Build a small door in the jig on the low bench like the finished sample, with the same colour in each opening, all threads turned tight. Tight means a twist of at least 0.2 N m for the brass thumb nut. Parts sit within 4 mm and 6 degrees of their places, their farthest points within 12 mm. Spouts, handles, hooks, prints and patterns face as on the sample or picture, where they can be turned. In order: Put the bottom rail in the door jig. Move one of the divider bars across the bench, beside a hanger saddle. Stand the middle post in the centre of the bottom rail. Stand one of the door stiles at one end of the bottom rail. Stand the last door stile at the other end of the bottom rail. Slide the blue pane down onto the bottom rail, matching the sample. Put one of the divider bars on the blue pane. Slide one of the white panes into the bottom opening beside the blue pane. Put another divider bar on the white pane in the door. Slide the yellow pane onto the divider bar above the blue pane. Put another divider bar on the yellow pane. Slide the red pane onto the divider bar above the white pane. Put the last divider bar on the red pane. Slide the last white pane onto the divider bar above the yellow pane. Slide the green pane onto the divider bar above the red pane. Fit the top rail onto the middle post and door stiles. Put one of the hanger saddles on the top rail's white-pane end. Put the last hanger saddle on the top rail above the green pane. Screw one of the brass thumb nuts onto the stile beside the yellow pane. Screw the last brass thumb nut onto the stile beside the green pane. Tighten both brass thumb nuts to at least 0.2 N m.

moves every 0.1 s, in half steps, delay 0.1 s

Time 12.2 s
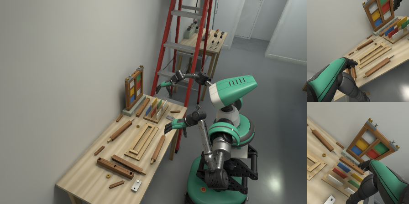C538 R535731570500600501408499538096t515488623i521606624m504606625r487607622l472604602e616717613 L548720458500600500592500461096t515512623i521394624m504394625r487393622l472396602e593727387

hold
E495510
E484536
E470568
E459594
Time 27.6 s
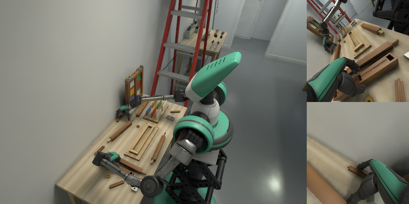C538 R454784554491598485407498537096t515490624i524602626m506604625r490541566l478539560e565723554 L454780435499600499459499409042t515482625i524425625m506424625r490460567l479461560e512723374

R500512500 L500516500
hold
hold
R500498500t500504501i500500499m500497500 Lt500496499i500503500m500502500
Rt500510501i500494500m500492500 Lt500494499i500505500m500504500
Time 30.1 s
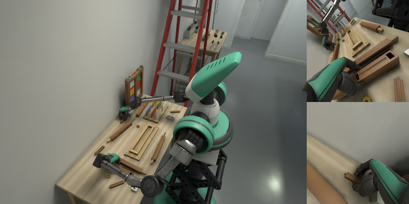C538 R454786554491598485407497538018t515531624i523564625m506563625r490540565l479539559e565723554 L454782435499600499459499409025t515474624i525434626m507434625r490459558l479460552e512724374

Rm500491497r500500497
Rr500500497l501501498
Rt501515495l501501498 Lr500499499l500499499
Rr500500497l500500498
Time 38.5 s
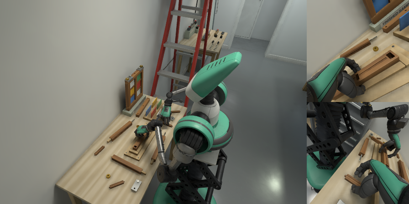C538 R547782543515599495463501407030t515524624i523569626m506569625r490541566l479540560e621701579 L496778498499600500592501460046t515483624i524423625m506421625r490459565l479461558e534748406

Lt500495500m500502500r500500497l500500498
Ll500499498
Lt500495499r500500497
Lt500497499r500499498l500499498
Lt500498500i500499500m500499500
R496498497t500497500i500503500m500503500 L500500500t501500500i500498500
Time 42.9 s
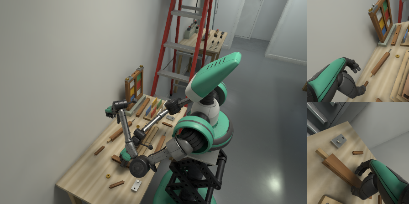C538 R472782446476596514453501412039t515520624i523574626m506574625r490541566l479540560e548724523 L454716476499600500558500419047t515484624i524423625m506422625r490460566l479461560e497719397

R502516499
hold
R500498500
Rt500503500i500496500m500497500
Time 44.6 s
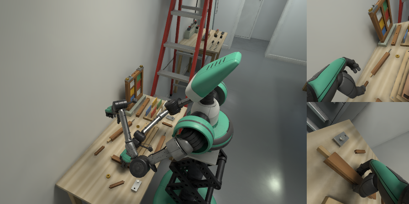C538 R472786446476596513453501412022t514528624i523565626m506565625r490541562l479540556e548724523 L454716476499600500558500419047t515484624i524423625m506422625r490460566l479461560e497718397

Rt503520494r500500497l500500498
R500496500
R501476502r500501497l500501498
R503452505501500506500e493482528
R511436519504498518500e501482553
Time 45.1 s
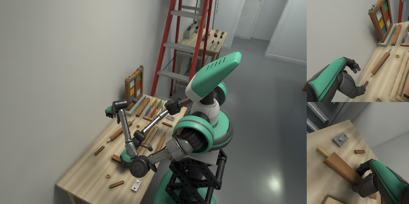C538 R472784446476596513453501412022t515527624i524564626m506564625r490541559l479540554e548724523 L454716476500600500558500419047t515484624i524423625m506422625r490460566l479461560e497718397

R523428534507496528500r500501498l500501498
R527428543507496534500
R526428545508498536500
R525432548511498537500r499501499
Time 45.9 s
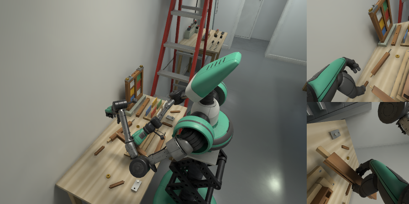C538 R480754463435573521460491409022t515527624i524564626m506564625r490543556l478542551e559721550 L454716476500600500558500419047t515484624i524423625m506422625r490460566l479461560e497719397

R523454553516498534500
R522460551516498534500
R521462550516500534500
R521468550516502534500e548496535
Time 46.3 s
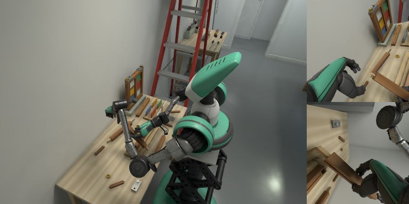C538 R485742476416548527465491407022t515527624i524564626m506564625r490543556l478542551e571720562 L454716476500600500558500419047t515484624i524423625m506422625r490460566l479461560e497719397

R520472548519502535500
R519476544519502535500
R519480540518502533500
R520484537516502534500
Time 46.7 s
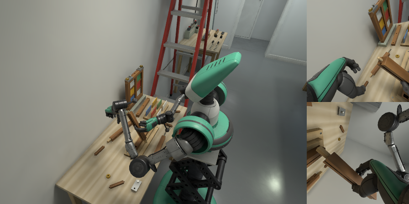C538 R489735486408521533465495406022t515527624i524564626m506564625r490543556l478542551e582720568 L454716476500600500558500419047t515484624i524423625m506422625r490460566l479461560e497719397

R519488535517504536500 L504498500t500497500i500503500m500502500
R520494533519506535500 L521490508500506500500t500492500i500508500m500508500
R522498532518506533500e535504503 L542478518502512499500t500488500i500512500m500512500
R525504530515508533500e529504502 L564466527505520497500t500489500i500512500m500512500
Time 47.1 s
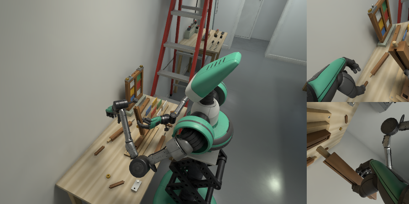C538 R493732494407493536464498407022t515527624i524564626m506564625r490543556l478542551e592722569 L457714478500600500556500417037t515479624i524427625m506427625r490460566l479461560e497719398

R527512525514512529500 L581458535505524497500t500490500i500512500m500512500
R522524514509508520500 L589454542505526497500t500492500i500505500m500505500
R512528507505504511500 L589454544504526498500t500497500i500504500m500505500e481476531
R504520503 L588454547501528497500t500497500e477464531
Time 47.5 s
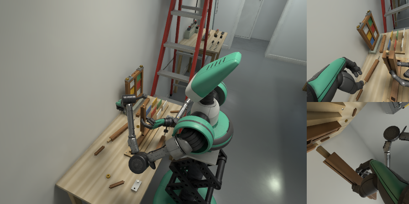C538 R498735498412474540459499409022t515527624i524564626m506564625r490543556l478542551e596724569 L472707485501600503543503410014t515469624i524439625m506439625r490460566l479461560e495718403

L585458548499530498500t500497499i499504499m500503499l500500499e475456536
L580464546498532501500t500499500i500501500m500501500l501500500e477456535
L571476542495530504500t500495498i499503499m500503499
L548496526495522504500t501490497i499505499m500505498r500500497l500499498
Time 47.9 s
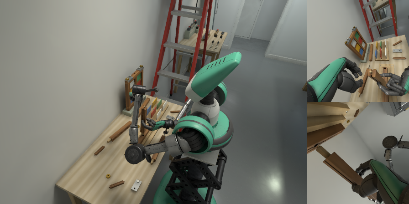C538 R498737499413472540459499409022t515527624i524564626m506564625r490543556l478542551e596725568 L490698495502600502522502402008t516465624i523442625m506441625r490460566l479461559e490709410

L523516511497514504500t499500500i500499500m500499500r499500500l499500500
L508516503r500500501l500500501
Lt499506502l500500501
Lm500499501
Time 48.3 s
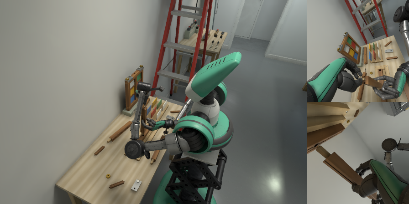C538 R498737499413472540459499409022t515527624i524564626m506564625r490543556l478542551e596725568 L497699499499600500510500401005t515462623i523443625m506442624r490460565l478461559e490708414

hold
hold
hold
hold
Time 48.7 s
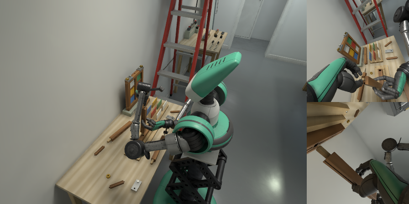C538 R498737499413472540459499409022t515527624i524564626m506564625r490543556l478542551e596725568 L497699499499600500510500401009t515465624i523441625m506441625r490460566l478461559e490708414

R500500500499502498500
R502500499500504496500 L500500500
hold
R499498498499502498500
hold
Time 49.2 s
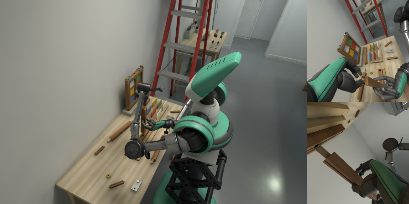C538 R498737499413474542457500410022t515527624i524564626m506564625r490543556l478542551e596725567 L497699499499600500510500401009t515465624i523441625m506441625r490460566l478461559e490708414

R500500500
hold
hold
hold
R502502499 L499508498
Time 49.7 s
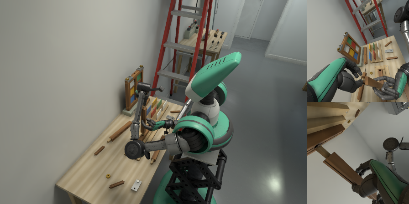C538 R498737499413475542456499410022t515527624i524564626m506564625r490543556l478542551e596725567 L497699499499600500510500401009t515465624i523441625m506441625r490460566l478461559e490708414

R502506499503500501500 L498516496
R502508499 L496518497
R500508500 L496514497
L499508498
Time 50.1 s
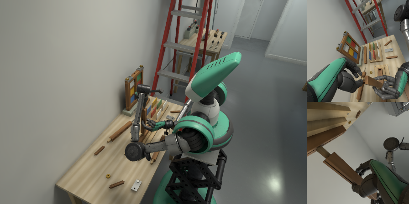C538 R499739498413474542456500410022t515527624i524564626m506564625r490543556l478542551e596726567 L496702498499600500510500401009t515465624i523441625m506441625r490460566l478461559e491710413

R500502500
hold
hold
L500500500
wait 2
L503510501
L504520500499498503500
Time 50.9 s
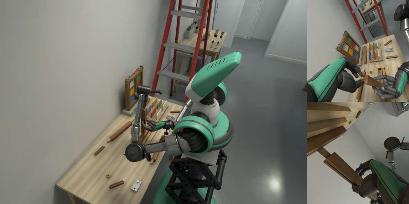C538 R498739498413474542456500410022t515527624i524564626m506564625r490543556l478542551e596726567 L496703498499600500510500401009t515465624i523441625m506441625r490460566l478461559e491710412

L504522500
Rt501516496i498491498m500494498 L500518500500500500500
Rt500505499i499497499m500498499 L498518501
Rt500499500i500501500m500501500 L498520501
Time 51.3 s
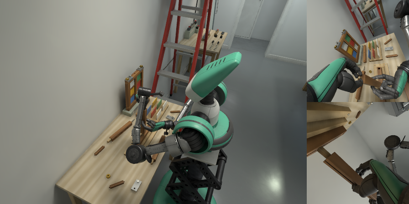C538 R498739498413474542456500410022t515527624i524564626m506564625r490543556l478542551e596726567 L497707498498600499511500401009t515465624i523441625m506441625r490460566l478461559e492713410

Rt500499500 L500528500
Rt500499500i500502500m500502500 L497536499
Rt500498500i500502500m500502500 L496536500
Rt500495500i500507500m500506500r500499501l500499501 L496536502
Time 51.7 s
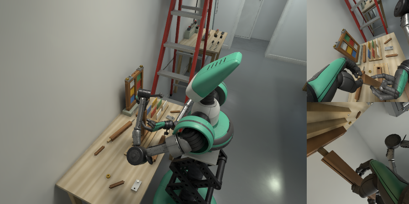C538 R499739498413474542456500410026t515525625i524566626m506566625r490543556l478542551e596726567 L497710498498600500511500401008t515465624i523441625m506441625r490460566l478461559e493714409

Rt500494500r501497503l500500503 L498536501
Rt500497500i500504500r500498506l500499504 L497534499t499501501
Rt500500499 L497532499t499502501
Rt500501500r500500503l501498504 L498532501
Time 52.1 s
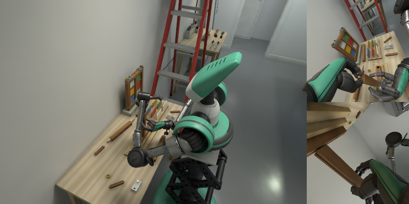C538 R499739498413474542456500410037t515520625i524573626m506572625r490540559l478541554e596726567 L496715498498600500511500401008t515464624i523441625m506441625r490460566l478461559e494716407

Rt500501500r500500502 Li501500501
Rr500500502l501499503
Rr500500502 L496522502t501504502m500499500
Rr500500502l500500502 L498514501t501504502
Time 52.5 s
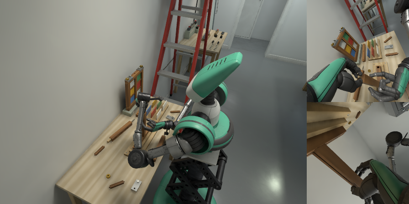C538 R499739498413474542456500410036t515521625i524573626m506572625r490540563l479539558e596726567 L496715498498600500511500401007t514464624i524442625m506441625r490460566l478461559e494716407

Rr500500502 L500506500
Rr500500502 L500500500m500501500
Lt500504501i500499500m500501500
Lt500503500
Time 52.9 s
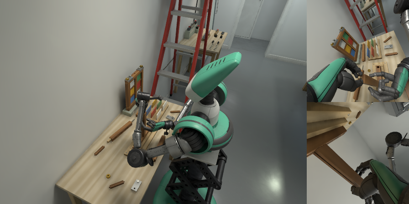C538 R498739498413474542456500410036t515521625i524573626m506572625r490540566l478539560e596726567 L496715498498600499511499401010t515466625i524441626m506441625r490460566l478461559e494716407

hold
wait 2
Lt499501500
hold
hold
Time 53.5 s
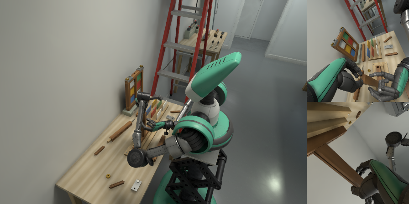C538 R499739498413474542456500410036t515521625i524573626m506572625r490540566l478539560e596726567 L496715498498600499511499401010t515466625i524441626m506441625r490460566l478461559e494716407

R520496491t500497500i500503500m500503500 L499480498
R538492482 L497456495500498500500t500501500
R548492489496502500500 L488440479502488499500t500499500
R550494503488504499500 L475436461503476496500
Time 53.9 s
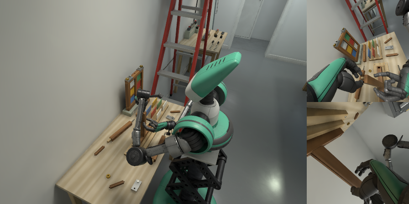C538 R505738496413475543456499410041t515519625i524575626m506575626r490540566l478539560e599726567 L495707496499600500515500401011t515467625i524441626m506441625r490460566l478461559e492713408

R542496533479506499500 L461440445503470496500t500498500
R530500563471510498500 L451448435502468499500e489458443
R523504577466512498500 L445458431500468500500e491456434
R520506579466512498500 L443464432500468500500e498464439
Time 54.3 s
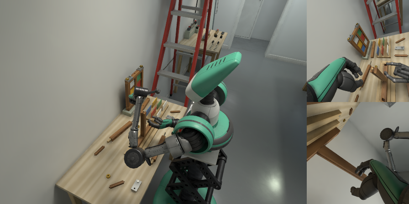C538 R512738506415484551451485414042t515518625i524575626m506575626r490540566l478539560e606723570 L486696485500600502535502406009t515465625i524441626m506441625r490460566l478461559e490707402

R514508575466514498500 L443468436497470499500e500458440
R506510574464514499500 L446468442496472502500e502456448
R503512572465514497500 L458474453496476502500
R497514568465516497500 L471482467498484501500
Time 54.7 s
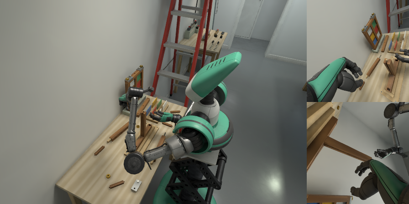C538 R515741523420500561443464426042t515518625i524575626m506575626r490540566l478539560e613715574 L475690471499600501554501416009t515465625i524441626m506441625r490460566l478461559e490698389

R491514564465516497500 L484490485498492501500
R487516561467516496500 L494498496
R484516559467516496500e497486508
R480518556467516496500 L500500500500500500500
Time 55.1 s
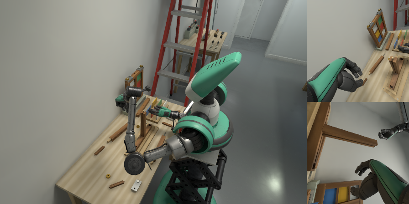C538 R512745539429522567433448447042t515518625i524575626m506575626r490540566l478539560e615711576 L472688468499600500559500419009t515465625i524441626m506441625r490460566l478461559e490696386

R473518550466516494500
R470520545466516494500
R466520540466516494500
R463522538468516493500
